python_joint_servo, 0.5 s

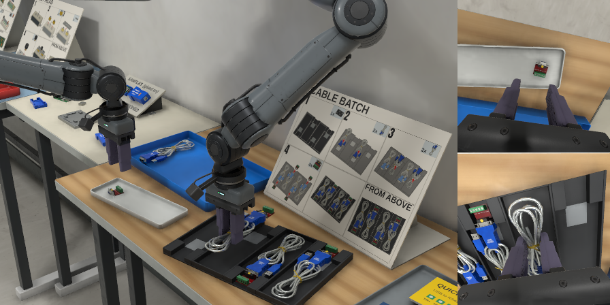R joints -33 56 -86 107 41 -41 87, -142 -269 908, 0 0 -100, 49 87 0, 24. L joints -11 32 -72 114 6 -81 29, 92 62 941, 0 0 -100, 63 78 0, 44. Torso joints 694. Base. Camera -1304 -529 1645, 89 20 -42, 20 -98 -3
right.servo_j([-0.570, 0.984, -1.508, 1.866, 0.717, -0.721, 1.520])
right.gripper.move(0.024)
left.servo_j([-0.191, 0.554, -1.252, 1.998, 0.108, -1.416, 0.512])
left.gripper.move(0.044)
torso.move(0.694)
base.move(0.000, 0.000, 0.000)

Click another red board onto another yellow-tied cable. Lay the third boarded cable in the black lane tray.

right.servo_j([-0.547, 0.932, -1.477, 1.759, 0.629, -0.691, 1.583])
right.gripper.move(0.000)
